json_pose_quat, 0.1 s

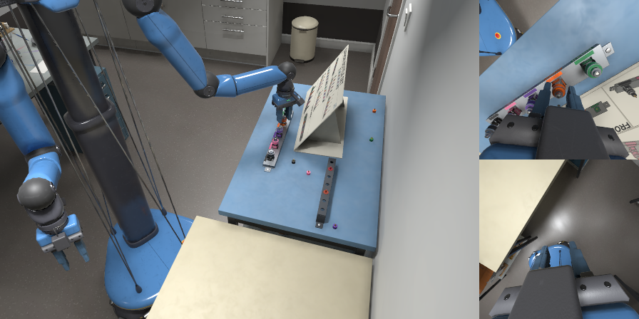R 398 -280 228, 24 -5 -97, -20 -98 0, 40. L 240 655 104, 0 0 -100, 24 97 0, 33. Base. Camera 1067 -228 1067, -56 43 -71, 64 77 -4
{"right": {"position": [0.398, -0.280, 0.228], "rotation": [0.013, 0.987, -0.100, 0.124], "gripper": 0.040}, "left": {"position": [0.240, 0.655, 0.104], "rotation": [0.001, -0.119, -0.993, 0.002], "gripper": 0.033}, "base": [0.000, 0.000, 0.000]}

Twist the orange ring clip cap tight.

{"left": {"rotation": [0.001, -0.091, -0.996, 0.002], "gripper": 0.000}}
